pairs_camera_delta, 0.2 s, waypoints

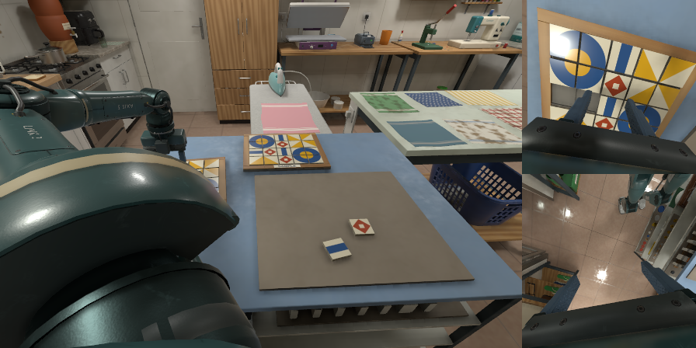R 437 277 -87, 0 79 61, -58 -50 65, 110. L -272 -18 731, -1 79 61, 99 -8 12, 60. Base. Head 55 38. Camera 1407, 0 -79 -61

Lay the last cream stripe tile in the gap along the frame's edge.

R: position x=+0 y=+0 z=+0 | L: position x=+53 y=+7 z=-14 rotation rx=+0.0 ry=-0.5 rz=-0.6 | base forward=+0 left=+0 turn_left=+0.0 | head pan=-0.1 tilt=+0.0
